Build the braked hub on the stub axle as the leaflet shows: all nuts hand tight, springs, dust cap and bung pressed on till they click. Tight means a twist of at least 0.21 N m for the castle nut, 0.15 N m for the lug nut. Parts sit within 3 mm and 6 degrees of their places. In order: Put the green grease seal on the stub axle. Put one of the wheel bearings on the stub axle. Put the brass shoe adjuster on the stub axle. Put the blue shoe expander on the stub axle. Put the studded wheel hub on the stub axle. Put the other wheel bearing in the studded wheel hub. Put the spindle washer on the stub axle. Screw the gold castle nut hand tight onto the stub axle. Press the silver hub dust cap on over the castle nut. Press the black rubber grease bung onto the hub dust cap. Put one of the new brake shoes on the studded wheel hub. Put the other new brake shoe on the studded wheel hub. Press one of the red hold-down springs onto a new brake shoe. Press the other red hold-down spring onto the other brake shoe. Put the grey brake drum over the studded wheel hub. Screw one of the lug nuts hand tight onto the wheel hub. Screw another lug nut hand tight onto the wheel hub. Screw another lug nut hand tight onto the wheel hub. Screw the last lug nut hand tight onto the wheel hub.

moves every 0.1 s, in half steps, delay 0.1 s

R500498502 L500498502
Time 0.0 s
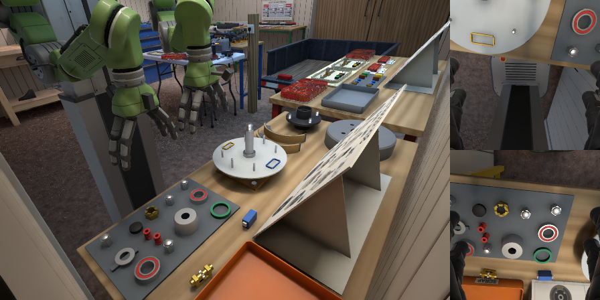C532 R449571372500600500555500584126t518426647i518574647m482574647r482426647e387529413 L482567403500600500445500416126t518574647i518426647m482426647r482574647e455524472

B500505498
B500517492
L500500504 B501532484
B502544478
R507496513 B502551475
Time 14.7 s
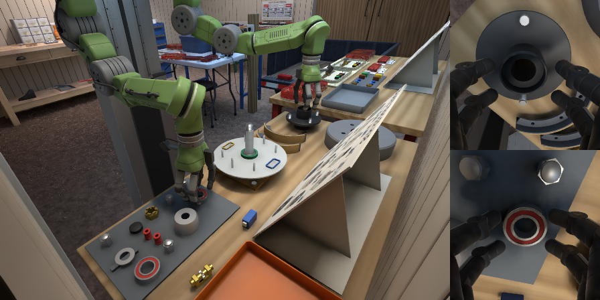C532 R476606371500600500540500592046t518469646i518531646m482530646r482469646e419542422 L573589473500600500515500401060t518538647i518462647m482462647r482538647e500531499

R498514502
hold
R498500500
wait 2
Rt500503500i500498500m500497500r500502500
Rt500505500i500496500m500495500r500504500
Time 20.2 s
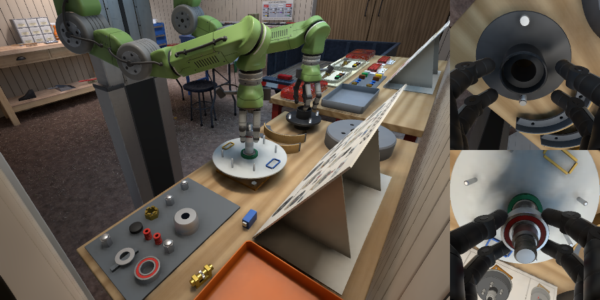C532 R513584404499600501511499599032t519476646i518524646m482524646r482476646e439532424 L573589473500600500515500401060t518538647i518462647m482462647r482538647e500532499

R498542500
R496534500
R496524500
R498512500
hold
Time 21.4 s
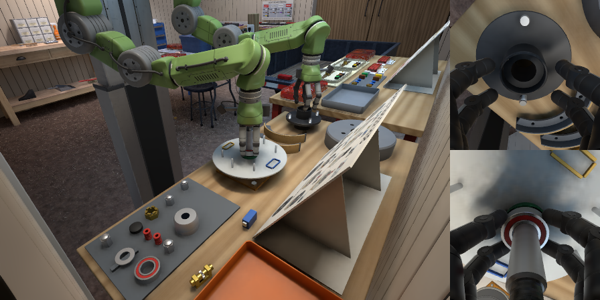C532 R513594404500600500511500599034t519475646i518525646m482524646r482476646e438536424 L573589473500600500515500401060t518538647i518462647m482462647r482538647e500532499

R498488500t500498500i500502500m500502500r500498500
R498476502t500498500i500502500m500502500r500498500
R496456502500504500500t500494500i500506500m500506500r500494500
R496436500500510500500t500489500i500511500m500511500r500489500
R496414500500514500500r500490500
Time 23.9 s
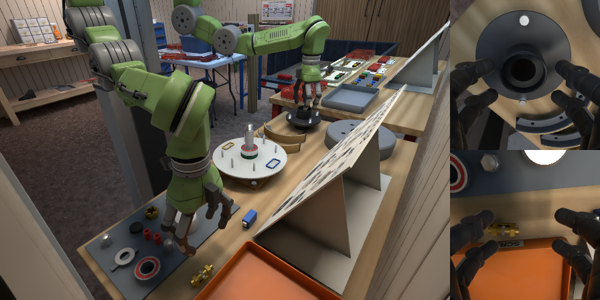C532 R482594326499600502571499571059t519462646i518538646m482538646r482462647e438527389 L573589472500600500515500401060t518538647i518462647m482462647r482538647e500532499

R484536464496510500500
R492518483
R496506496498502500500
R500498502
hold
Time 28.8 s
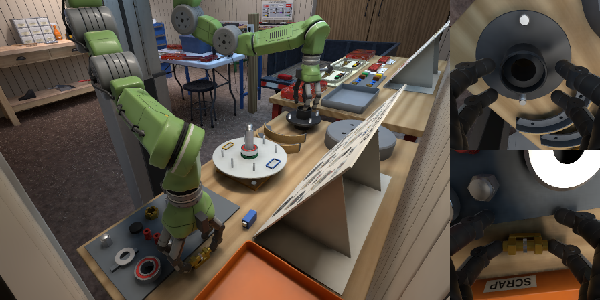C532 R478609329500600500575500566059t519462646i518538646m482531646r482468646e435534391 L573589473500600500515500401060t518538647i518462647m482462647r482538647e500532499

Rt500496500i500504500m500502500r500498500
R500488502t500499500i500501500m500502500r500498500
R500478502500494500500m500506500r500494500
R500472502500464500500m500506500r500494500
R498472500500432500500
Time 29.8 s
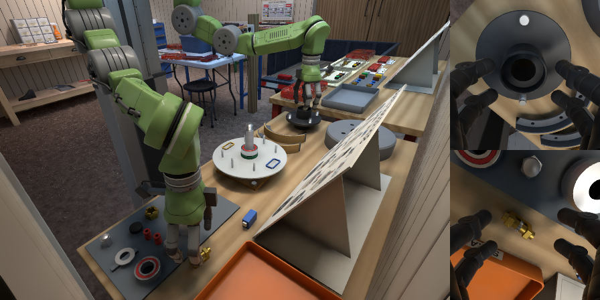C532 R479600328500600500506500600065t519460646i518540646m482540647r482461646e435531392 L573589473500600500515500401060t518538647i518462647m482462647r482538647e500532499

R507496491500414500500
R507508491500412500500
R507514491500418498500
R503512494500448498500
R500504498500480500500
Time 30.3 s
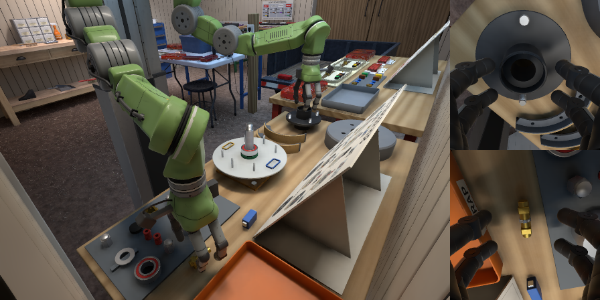C532 R481601325500600500437500577065t519460646i518540646m482540647r482461646e437527388 L573589472500600500515500401060t518538647i518462647m482462647r482538647e500532499

hold
hold
R498502504t500503501i500497501m500497500r500503501
R498508504t500508501i500491501m500492500r500508501
R498514504498502498500t500512500i500488500m500488500r500512500
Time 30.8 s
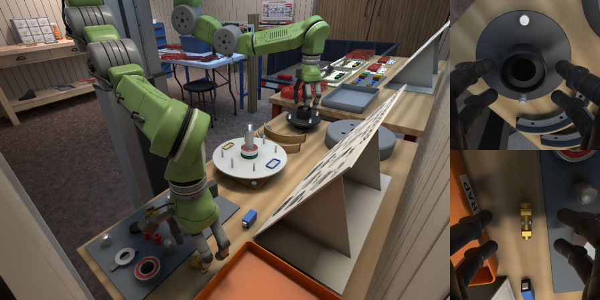C532 R481602325500600500434500575062t519461647i518539647m482539647r482462647e437527388 L573589473500600500515500401060t518538647i518462647m482462647r482538647e500532499

R498514504t500512500i500488500m500488500r500512500
R496520504t500512500i500488500m500488500r500512500
R498522504t500505499i500493499m500493499r500507499
R498520502t500518494i500475491m500475491r500525491
R500514502t500502500i500497500m500497500r500503500
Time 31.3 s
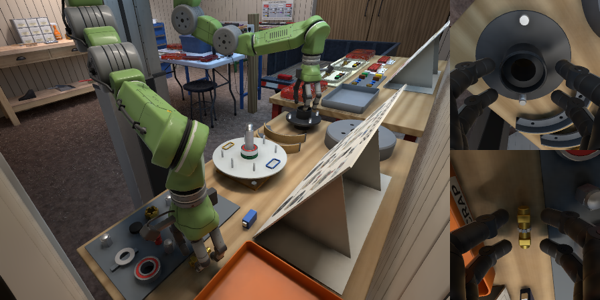C532 R481607326501600500435500576029t519478646i518522646m482523646r482478646e437529388 L573589473500600500515500401060t518538647i518462647m482462647r482538647e500532499

Rt500510497i500486495m500486495r500514495
Rt500494503i500508504m500507504r500492504
hold
Rt500494502i500510503m500508503r500490503
Rt500502501i500499501m500499501r500501501
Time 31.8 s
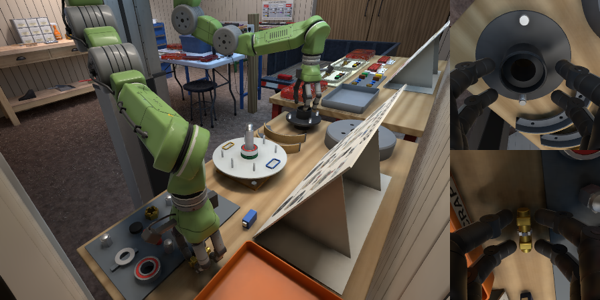C532 R481608326501600500435501576020t519481646i518517646m482518646r482483646e437529388 L573589473500600500515500401060t518538647i518462647m482462647r482538647e500532499

Rt500505500i500495500m500494500r500506500
Rt500506500
Rt500506500i500494500m500493500r500506500
Rt500505500i500495500r500505500
Rt500503499i500496499m500495498r500505498
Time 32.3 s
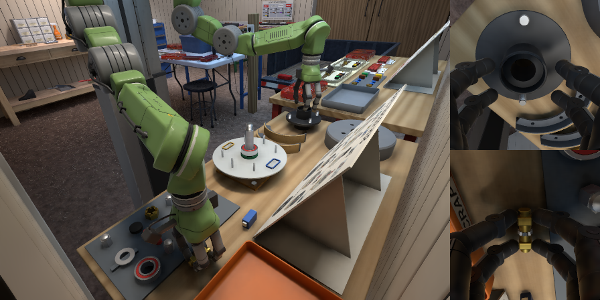C532 R481608326501600500435501576013t519486647i518515647m482514647r482485647e437529388 L573589473500600500515500401060t518538647i518462647m482462647r482538647e500532499

Rt500507496i500489495m500487494r500512494
Rt500512494i500482491m500481490r500518491
R498496502t500513494i500482491m500480491r500519491
R499488506m500481491
R501478514
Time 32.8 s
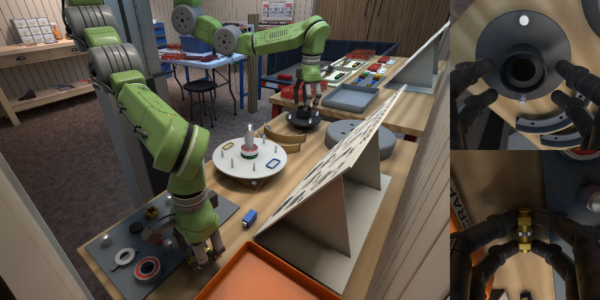C532 R481608326501600500435501576009t519488646i518512646m482512646r482488646e437529388 L573589472500600500515500401060t518538647i518462647m482462647r482538647e500532499

R504462535
R508448555
R512438576
R515434588
R517432592500498500500
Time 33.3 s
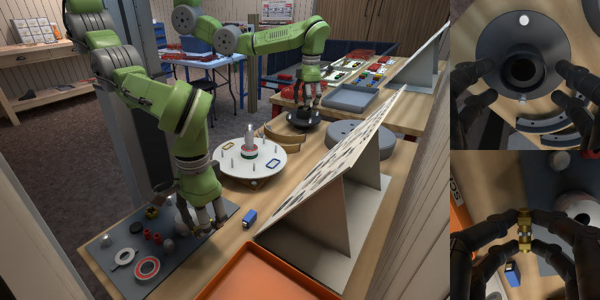C532 R483596338501600499435502576009t519488646i518512646m482512646r482488646e434531398 L573589473500600500515500401060t518538647i518462647m482462647r482538647e500532499

R516434594500496498500
R516438596500492496500
R516444598501492494500
R518452602501492494500
R519462607501492494500
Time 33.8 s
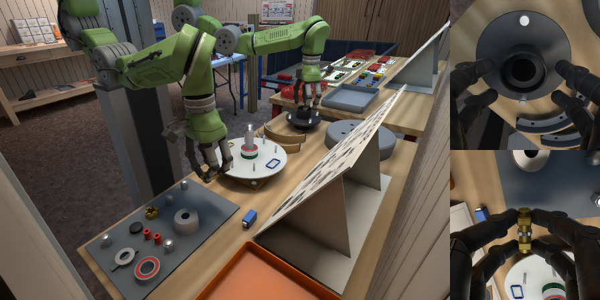C532 R487581363505600497431506572009t519488646i518512646m482512646r482488646e427532414 L573589473500600500515500401060t518538647i518462647m482462647r482538647e500532499

R521476613499492494500
R519490612499492494500
R519504612499492494500
R519518611501492494500
R519534609501494494500
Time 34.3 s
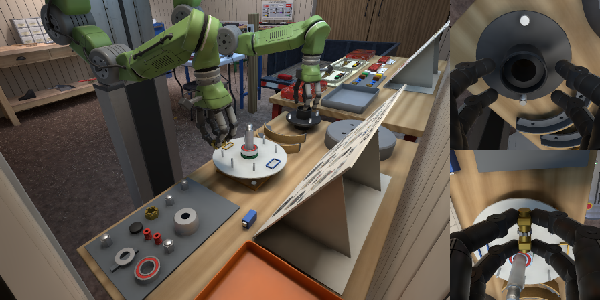C532 R492577391511599495427512567009t519488646i518512646m482512646r482488646e419534426 L573589473500600500515500401060t518538647i518462647m482462647r482538647e500532499

R518544602501494494500
R515548592
R512548576
R508538555
R504526537
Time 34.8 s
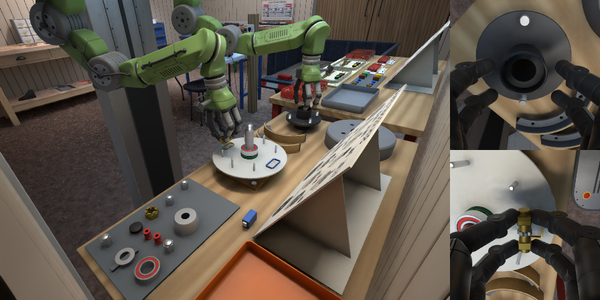C532 R496589414514599495425513565009t519488646i518512646m482512646r482488646e413540432 L573589473500600500515500401060t518538647i518462647m482462647r482538647e500532499

R502512520
hold
hold
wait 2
R496500500
R496500498
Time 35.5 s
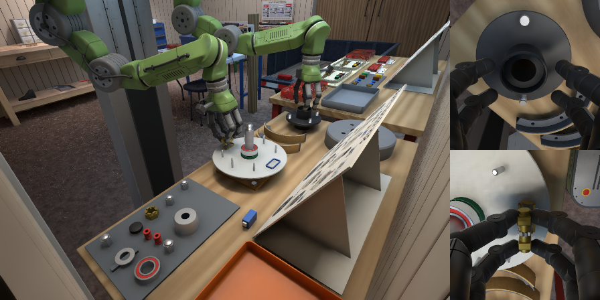C532 R497591418514599496425513565009t519488646i518512646m482512646r482488646e413542432 L573589473500600500515500401060t518538647i518462647m482462647r482538647e500532499

hold
R498500500
hold
hold
R498504502
R498508502498500498500
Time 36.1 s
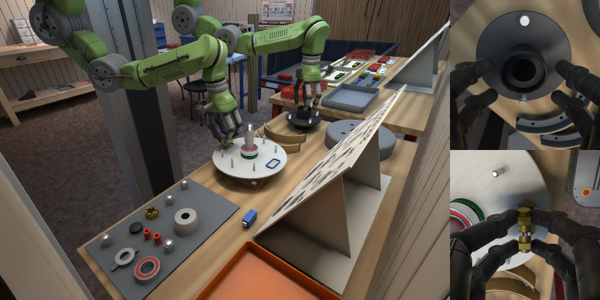C532 R497592418514599496425513565009t519488646i518512646m482512646r482488646e412542432 L573589473500600500515500401060t518538647i518462647m482462647r482538647e500532499

R498510502
R498508502
R496504502
R494502499502500502500
R496500498503500510500
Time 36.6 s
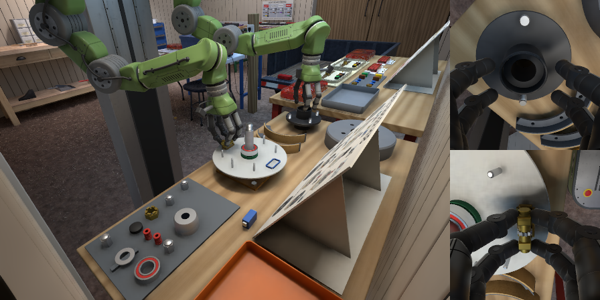C532 R496594418515599495425515565009t519488646i518512646m482512646r482488646e411542432 L573589473500600500515500401060t518538647i518462647m482462647r482538647e500532499

R500502498506500517500
R502504498506500519500 L498498500
R502504498506500517500
R500502498503500510500
hold
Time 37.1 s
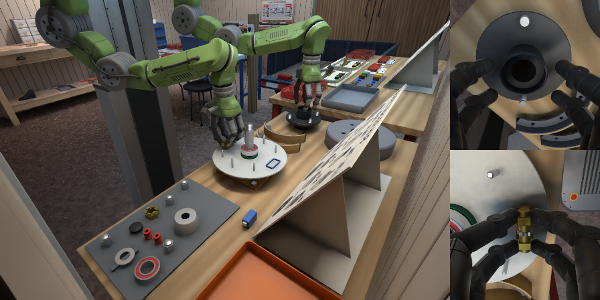C532 R497595418502600499424502565009t519488646i518512646m482512646r482488646e419540431 L573589473500600500515500401060t518538647i518462647m482462647r482538647e500532499

R498498500
hold
hold
Rt499513494m500482492
R498500500t499510496i500487495m500487495r500515494
Rt500503498i500495498m500495498r500505498
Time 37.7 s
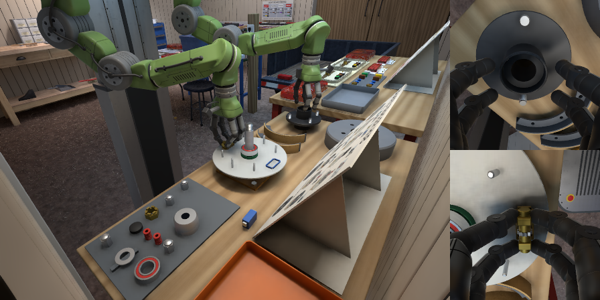C532 R497595418501600500424501565009t519488646i518512646m482512646r482488646e421540431 L573589473500600500515500401060t518538647i518462647m482462647r482538647e500532499

R498500500t501499500i500501500m500501500r500499500
Rt500499500i500501500
Rt500498500i500502500m500501500r500498500
Rt500498500i500502500m500502500r500498500
Rt500494500i500505500m500506500r500494500
R498490500t500493500i500507500m500509500r500492500
R496476502t500494500m500507500
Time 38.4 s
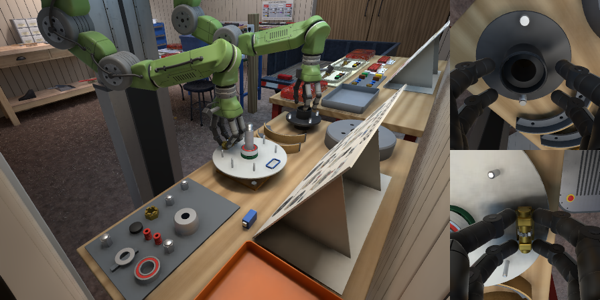C532 R497595417501600500424501565017t519483646i518516646m482516647r482484646e421540431 L573589473500600500515500401060t518538647i518462647m482462647r482538647e500532499

R496454502i500504500
R498434502
R500410498500498502500
R499398492
R503404466502498502500i500501500
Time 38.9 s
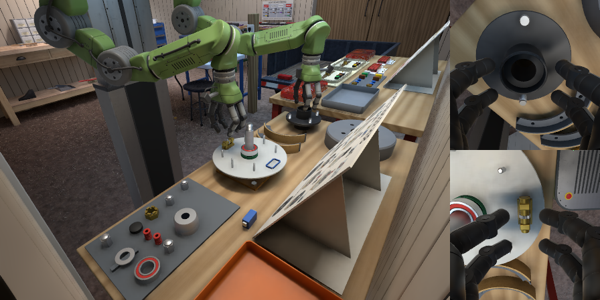C532 R497582417501600499423501564029t519477646i518522646m482523647r482477646e422535430 L573589473500600500515500401060t518538647i518462647m482462647r482538647e500532499

R507424434
R511452409500498500500
R513478395500498500500
R516498387500496500500
R515512389
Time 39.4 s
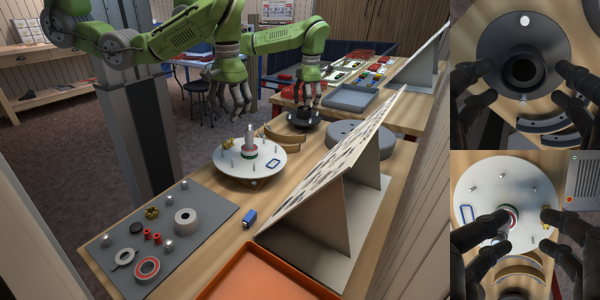C532 R499566403500600500423500563030t519477646i518523646m482523647r482477646e430525425 L573589473500600500515500401060t518538647i518462647m482462647r482538647e500532499

R513530393498498500500
R512544399
R509560408498498500500
R509572416498498498500
R510582423498498498500
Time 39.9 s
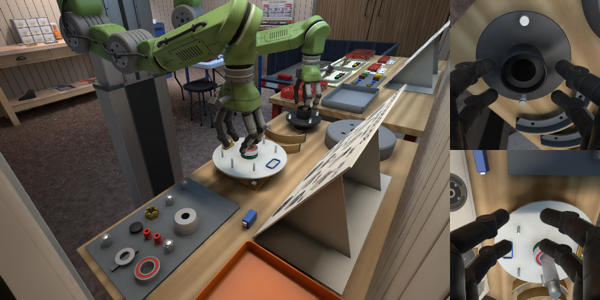C532 R504574373499600501421498561030t519477646i518523646m482523647r482477646e440525412 L573589473500600500515500401060t518538647i518462647m482462647r482538647e500532499

R510586427496498498500
R509584431496498498500
R509578437
R507560450498498496500
R503542466
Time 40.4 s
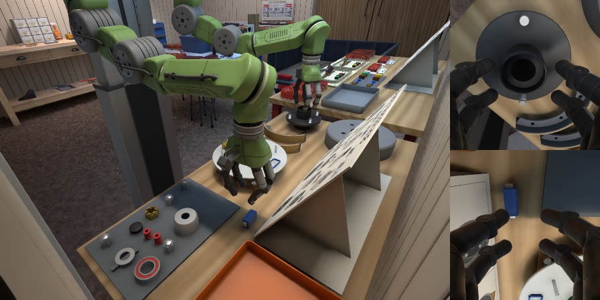C532 R507595354498600501420498560030t519477646i518523646m482523647r482477646e447528401 L573589473500600500515500401060t518538647i518462647m482462647r482538647e500532499

R500522482
hold
hold
R500498504498500500500
hold
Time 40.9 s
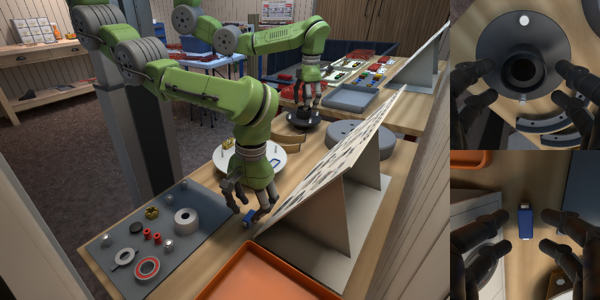C532 R508601349500600501420499559030t519477646i518523646m482523647r482477646e449528398 L573589473500600500515500401060t518538647i518462647m482462647r482538647e500532499

hold
R498510502t500502500i500498500m500498500r500502500
R500522502500498498500t500506499i500492498m500491498r500509498
R498528504t500501500i500499500m500498500r500502500
R498526502t500506498i500491497m500490497r500509497
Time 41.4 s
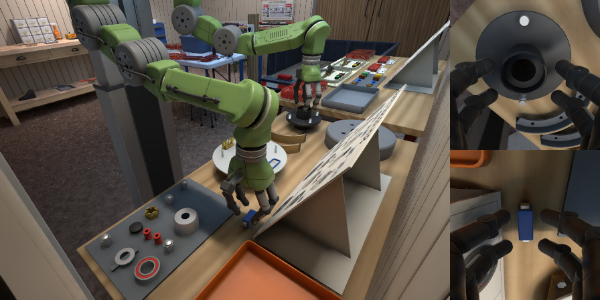C532 R508604350500600500419500559025t519480646i518521646m482520646r482479646e449528398 L573589473500600500515500401060t518538647i518462647m482462647r482538647e500532499

R498522502t500498501i500502501m500503501r500497501
R498514502
Rm500506501r500495502
Rm500503500
Rm500501500r500499500
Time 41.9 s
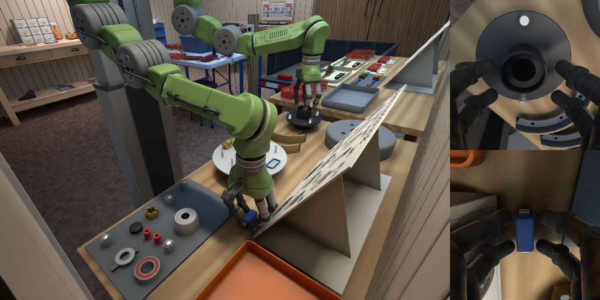C532 R508609350500600501419500559024t519480647i518520646m482520647r482480646e450529398 L573589473500600500515500401060t518538647i518462647m482462647r482538647e500532499

hold
Rt500504500i500498500m500498500r500503500
Rt500506500i500496500m500495500r500505500
Ri500496500r500505500
Rt500505500i500496500m500495500r500505500
Ri500496500m500495500r500505500
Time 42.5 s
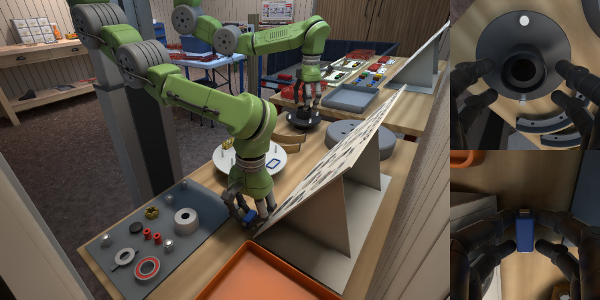C532 R508609350500600500419500559017t519484647i518518646m482518646r482483647e449529398 L573589473500600500515500401060t518538647i518462647m482462647r482538647e500532499

Rt500503499i500497499m500497499r500503499
Rt500508497i500490496m500490496r500510496
Rt500513494i500483492m500483492r500517492
Rt500514493i500480491m500481491r500519491
R500490504i500481492m500482492
R503478508
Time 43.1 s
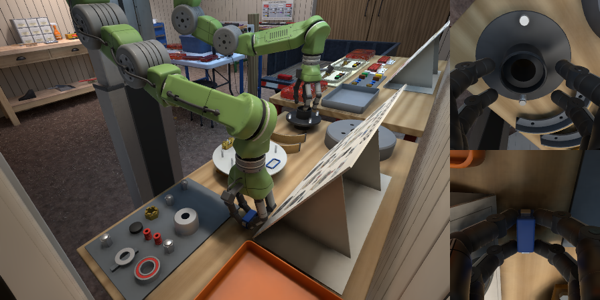C532 R508609350500600500419500559013t519487646i518516646m482515646r482486646e449529398 L573589473500600500515500401060t518538647i518462647m482462647r482538647e500532499

R512462521502502502500
R518450538506504503500
R527438553506504505500
R533434566508504505500
R537438572508504505500e526468519 Le502502498
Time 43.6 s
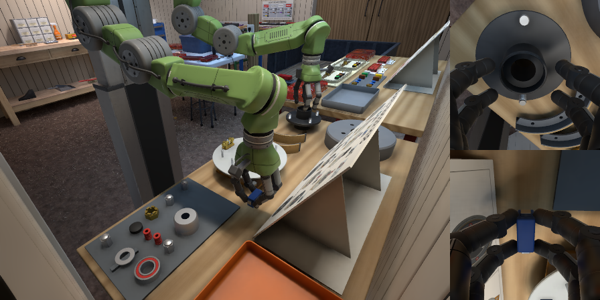C532 R513597359498600503421497561012t519487646i518516646m482515646r482486646e451528401 L573589473500600500515500401060t518538647i518462647m482462647r482538647e500532499

R540448579510504505500
R544472585510504505500
R545496587510504505500
R540508581508504503500
R533508568506504503500
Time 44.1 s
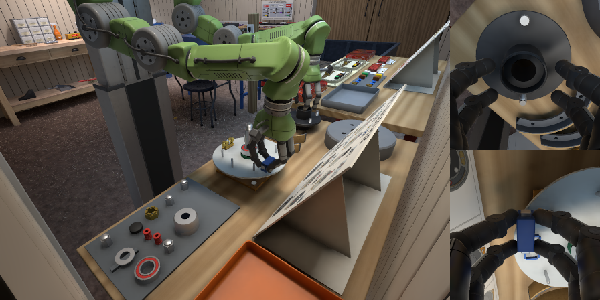C532 R524590380494599510423489563012t519487646i518516646m482515646r482486646e457522407 L573589473500600500515500401060t518538647i518462647m482462647r482538647e500532499

R523506551
R517502534504502500500
R506502517
hold
hold
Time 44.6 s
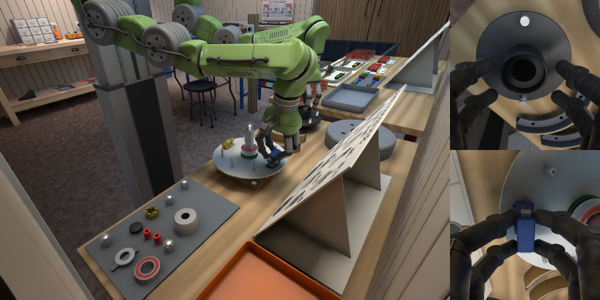C532 R529592390493599513425486564012t519487646i518516646m482515646r482486646e462522411 L573589473500600500515500401060t518538647i518462647m482462647r482538647e500532499

hold
hold
R498502502500498498500e500514500 Le504510496
R498508502500496498500e500514500
R496512502
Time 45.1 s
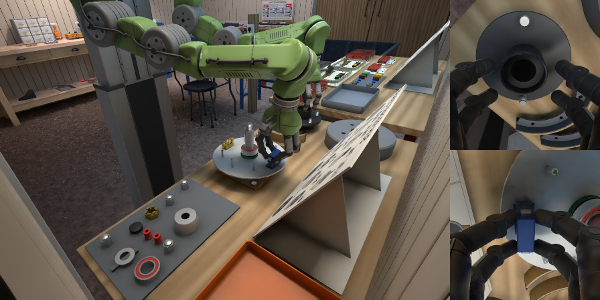C532 R529592390494599513424487563012t519487646i518516646m482515646r482486646e462523411 L573589473500600500515500401060t518538647i518462647m482462647r482538647e500533499

R498506500
R496506498
R496500496
R494500497490500495500
R494500503483500490500
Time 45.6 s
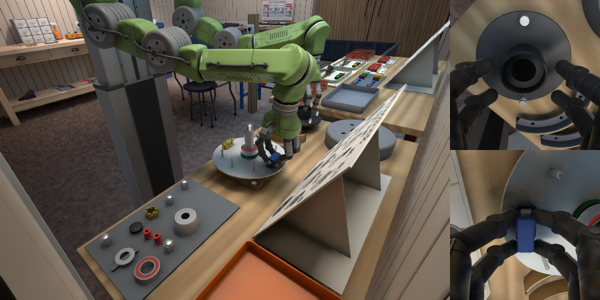C532 R529594390493599513423486563012t519487646i518516646m482515646r482486646e462524410 L573589473500600500515500401060t518538647i518462647m482462647r482538647e500534499

R495502506481500490500
R495502506483500492500
R496502504
R498502502
hold
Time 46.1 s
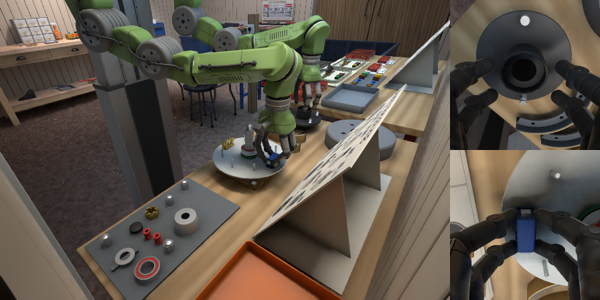C532 R529595390500600500423500564012t519487646i518516646m482515646r482486646e455530416 L573589473500600500515500401060t518538647i518462647m482462647r482538647e500534499

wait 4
R496500500t500509496i500485494m500487495r500513495
Rt500503499i500495499m500495499r500505499
Rt500499500i500501500m500501500r500499500
Rt500499500i500501500m500501500r500499500
Rt500499500i500502500m500502500r500499500
Rt500498500i500502500m500502500r500498500
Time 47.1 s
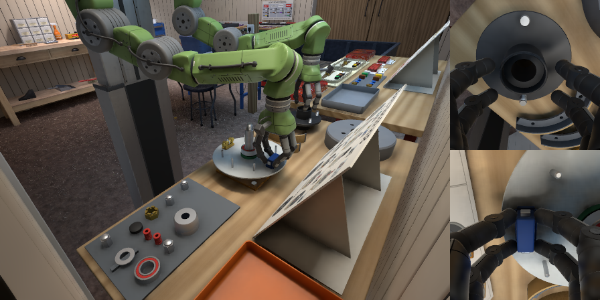C532 R529595390500600500423500564016t519485647i518517646m482516646r482484646e455530416 L573589473500600500515500401060t518538647i518462647m482462647r482538647e500534499

R498490502t500493500i500506500m500506500r500494500
R496476500500504500500t500488500i500511500m500511500r500488500
R485460488498522500500t500485500i500514500m500514500r500486500
R468456475500546500500i500510500r500489500
R445466452500570500500
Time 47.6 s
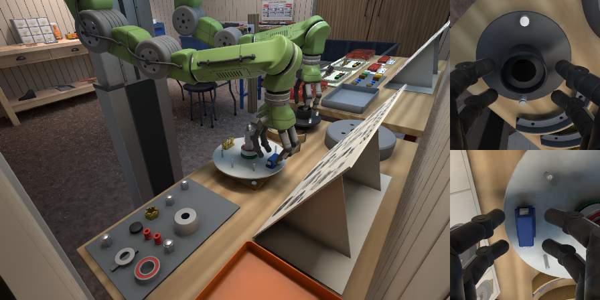C532 R527590389500600499430501571043t519471647i518529646m482529646r482472647e455529416 L573589473500600500515500401060t518538647i518462647m482462647r482538647e500534499

R425482432500584500500
R413494423500592500500
R412498421502594502500
R414500421502594502500
R414500421500592502500
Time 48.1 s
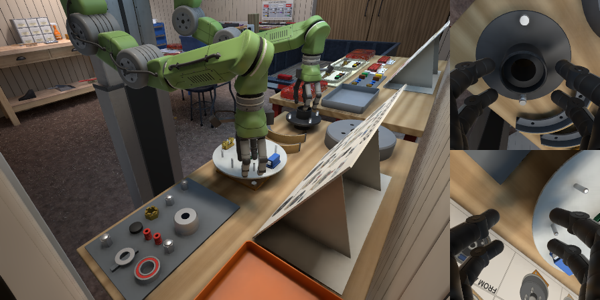C532 R508587371500600500499500600049t519467647i518533646m482532646r482468647e443534412 L573589473500600500515500401060t518538647i518462647m482462647r482538647e500534499

R413504423500592502500
R413506423500592502500
R413512423500592502500
R413516423500592502500
R415522425498592502500
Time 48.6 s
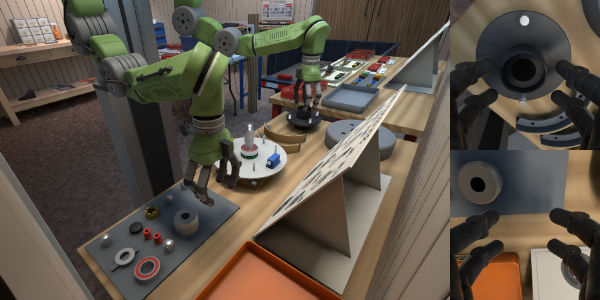C532 R487589350500600501573500569049t519467647i518533646m482532646r482468647e434537405 L573589473500600500515500401060t518538647i518462647m482462647r482538647e500534499

R417526425498592502500
R417530427498592500500
R419530427498590500500
R421530430500588500500
R426528436500582500500
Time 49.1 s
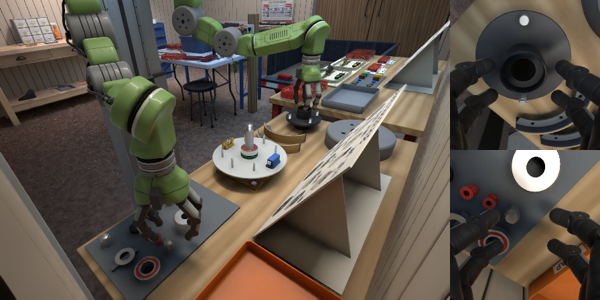C532 R466596330500600501600500493049t519467647i518533646m482532646r482468647e428540398 L573589473500600500515500401060t518538647i518462647m482462647r482538647e500534499

R443522450498566500500
R459514466498546502500
R480504482498524502500
R492500495
hold
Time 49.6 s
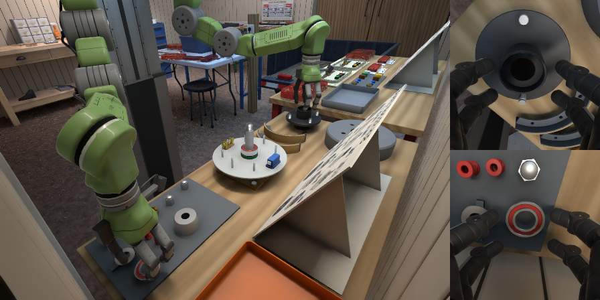C532 R455601320500600501588501452049t519467647i518533646m482532646r482468647e425540390 L573589472500600500515500401060t518538647i518462647m482462647r482538647e500534499

R500498504
hold
hold
hold
R500498504
hold
